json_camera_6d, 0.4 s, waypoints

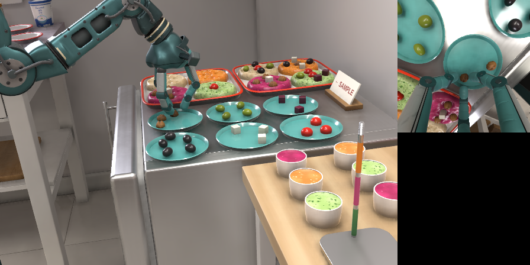R -55 -62 1025, 8 91 40, -99 13 -10, 25, tips 0 -21 153, 18 10 152, -18 10 152. Base. Camera 1235, -8 -91 -41
{"arm": {"position": [-0.055, -0.062, 1.025], "rotation": [0.147, 0.391, -0.909, -0.986, 0.133, -0.102], "gripper": 0.025, "thumb": [0.000, -0.021, 0.153], "index": [0.018, 0.010, 0.152], "middle": [-0.018, 0.010, 0.152]}, "base": [0.000, 0.000, 0.000]}

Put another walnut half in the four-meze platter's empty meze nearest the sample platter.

{"arm": {"position": [-0.049, -0.053, 1.020], "rotation": [0.146, 0.392, -0.908, -0.986, 0.134, -0.101], "gripper": 0.025, "thumb": [0.000, -0.021, 0.153], "index": [0.018, 0.011, 0.152], "middle": [-0.018, 0.010, 0.152]}, "base": [0.000, 0.000, 0.000]}
